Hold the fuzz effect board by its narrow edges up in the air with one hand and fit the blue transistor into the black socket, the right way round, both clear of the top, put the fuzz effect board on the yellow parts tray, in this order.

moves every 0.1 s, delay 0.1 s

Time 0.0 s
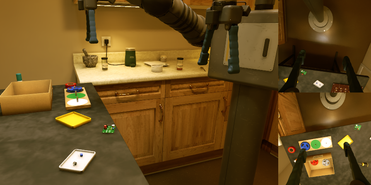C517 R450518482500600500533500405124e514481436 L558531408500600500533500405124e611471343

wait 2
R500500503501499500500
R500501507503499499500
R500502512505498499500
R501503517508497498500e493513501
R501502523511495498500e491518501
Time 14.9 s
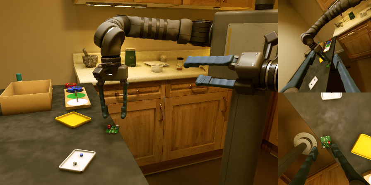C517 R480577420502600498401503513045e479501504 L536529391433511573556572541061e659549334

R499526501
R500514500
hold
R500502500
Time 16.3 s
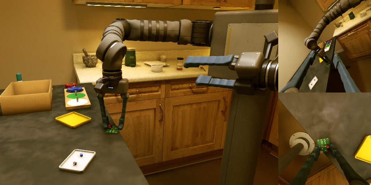C517 R479586420500600500401500513033e479505502 L537529391433511573556572541061e659549334

hold
R499496499
R498492496
R494489489
R491489481
R489492478
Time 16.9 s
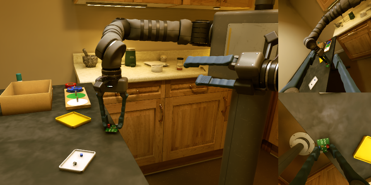C517 R478584419500600499401500513033e479504501 L537529392433511573556572541061e659549334

R489494479
R492497486
R496498493
hold
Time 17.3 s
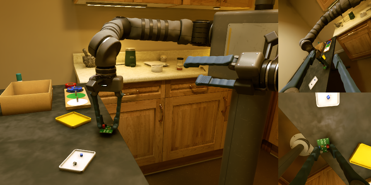C517 R475582412500600500401500513033e480503495 L537529391433511573556572541061e659549334

hold
hold
R500490500 L492500500503500500500
R500478500 L484500499506500500500
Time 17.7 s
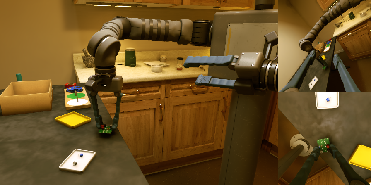C517 R475581412500600500401500513033e480503494 L536529391433511573556572541061e658550334

R499459500497501497500 L471500499510499501500
R499444500493502492500 L461500499513499501500
R497435499485504484500 L450500499516499501500
R496432498478506477500 L443500499519500501500
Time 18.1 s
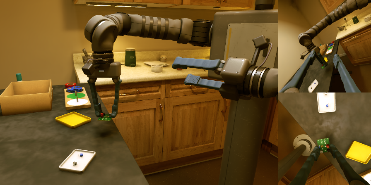C517 R475568412504600495401505514033e480499497 L527529391432502574555568549061e652554336

R495436498473508472500 L439500499520500501500
R495439498471508469500 L437500499521500502500
R495442498471508468500 L437500500521501502500
R494444498471508467500 L436499502521501501500
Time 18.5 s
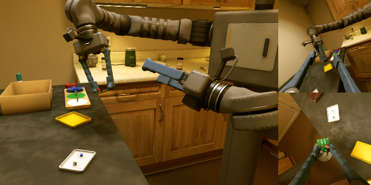C517 R473545411536586463411544515033e480501512 L505529390434482573555555563061e628564348

R495445497472507466500 L437497505519502501500
R496447496472506466500 L440495508517502501500
R500454491475505468500e501521509 L449493513513501501500
R505464487479504472500 L460491518
